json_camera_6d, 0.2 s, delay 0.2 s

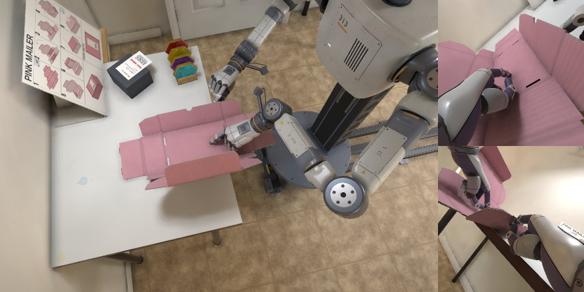R -6 -165 1119, -41 82 41, -40 24 -88, 0, tips 32 78 94, 28 105 123, 6 40 64, -10 38 58, -22 37 55. L 40 -12 1060, -19 45 87, 94 -19 30, 0, tips 33 -78 94, 29 -113 120, 6 -40 64, -10 -37 59, -22 -37 55. Camera 1761, -2 -40 -92
{"right": {"position": [-0.006, -0.165, 1.119], "rotation": [0.819, 0.526, -0.228, -0.401, 0.242, -0.883], "gripper": 0.000, "thumb": [0.032, 0.078, 0.094], "index": [0.028, 0.105, 0.123], "middle": [0.006, 0.040, 0.064], "ring": [-0.010, 0.038, 0.058], "little": [-0.022, 0.037, 0.055]}, "left": {"position": [0.040, -0.012, 1.060], "rotation": [-0.296, -0.876, 0.381, 0.935, -0.186, 0.301], "gripper": 0.000, "thumb": [0.033, -0.078, 0.094], "index": [0.029, -0.113, 0.120], "middle": [0.006, -0.040, 0.064], "ring": [-0.010, -0.037, 0.059], "little": [-0.022, -0.037, 0.055]}}

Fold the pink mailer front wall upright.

{"right": {"position": [-0.016, -0.141, 1.078], "rotation": [0.933, 0.328, -0.148, -0.323, 0.585, -0.744], "gripper": 0.000, "thumb": [0.033, 0.078, 0.094], "index": [0.028, 0.112, 0.121], "middle": [0.006, 0.040, 0.065], "ring": [-0.010, 0.038, 0.058], "little": [-0.022, 0.037, 0.055]}, "left": {"position": [0.044, -0.006, 1.071], "rotation": [-0.293, -0.871, 0.395, 0.946, -0.206, 0.249], "gripper": 0.000, "thumb": [0.033, -0.077, 0.094], "index": [0.027, -0.085, 0.127], "middle": [0.006, -0.040, 0.065], "ring": [-0.010, -0.038, 0.059], "little": [-0.022, -0.037, 0.055]}}
